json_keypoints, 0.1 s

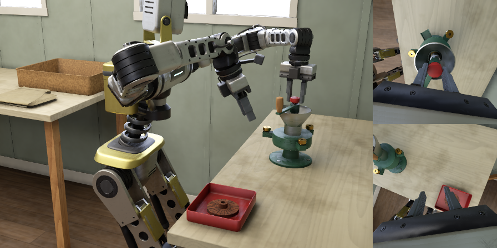R 379 -141 1064, 36 21 -91, 50 -86 0, 46. L 464 198 1027, 0 0 -100, 98 -21 0, 34. Base. Camera 638 -1287 1425, -34 88 -32, 93 36 0
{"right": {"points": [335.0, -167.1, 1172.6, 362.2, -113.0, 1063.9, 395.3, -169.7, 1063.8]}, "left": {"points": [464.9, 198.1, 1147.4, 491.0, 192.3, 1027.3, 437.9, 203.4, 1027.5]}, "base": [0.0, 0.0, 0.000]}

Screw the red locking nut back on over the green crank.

{"right": {"points": [334.7, -167.2, 1172.1, 361.9, -113.1, 1063.4, 395.1, -169.9, 1063.3]}, "left": {"points": [463.8, 197.7, 1147.4, 480.5, 184.8, 1027.5, 448.2, 210.8, 1027.3]}}
